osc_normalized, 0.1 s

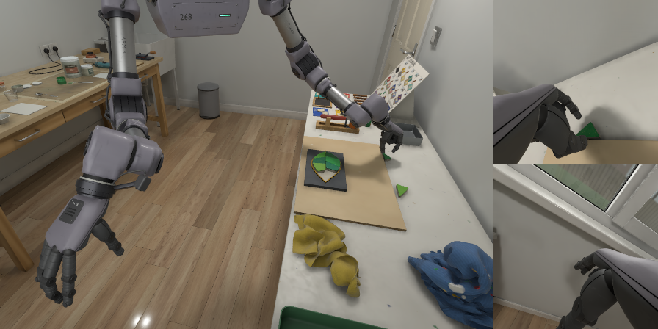R 575 -423 173, 14 -1 -99, 61 -79 10, 96, tips 15 -12 123, 26 105 124, 5 106 125, -16 106 122, -40 102 103. L 354 651 42, 1 4 -100, -20 -98 -4, 17, tips 15 -24 124, 22 -69 125, 5 -43 74, -11 -40 66, -27 -38 60. Base. Camera 988 -334 620, -74 39 -55, 46 89 2

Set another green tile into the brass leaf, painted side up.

[0.000, 0.000, 0.000, 0.000, 0.000, 0.000, -1.00, 0.000, 0.000, 0.000, 0.000, 0.000, 0.000, 0.000, 0.000, 0.000, 0.000, 0.000, 0.000, 0.000, 0.000, 0.000, 0.000, 0.000, -0.027, 0.000, 0.000, 0.000, 0.65, 0.000, 0.000, 0.000, 0.000, 0.000, 0.000, 0.000, 0.000, 0.000, 0.000, 0.000, 0.000, 0.000, 0.000, 0.000, 0.000, 0.000, 0.000]
